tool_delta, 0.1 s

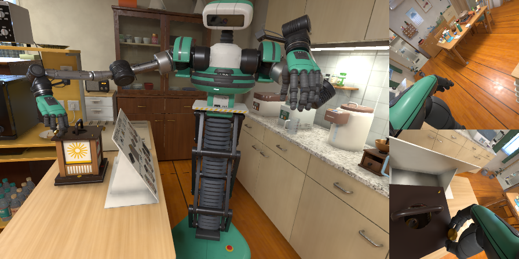R -508 301 792, -15 99 6, 85 15 -50, 23, tips 15 27 124, 24 65 125, 6 65 125, -10 40 66, -21 39 60. L 263 99 587, 0 100 0, 10 0 99, 96, tips 15 12 123, 21 -106 124, 4 -106 125, -13 -107 122, -28 -104 102. Base. Camera 1367, 2 32 95, 100 -6 0

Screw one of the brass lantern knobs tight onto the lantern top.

R500500500500500500483t501507498i499496499m500498499r500500497l501500497 B500500500
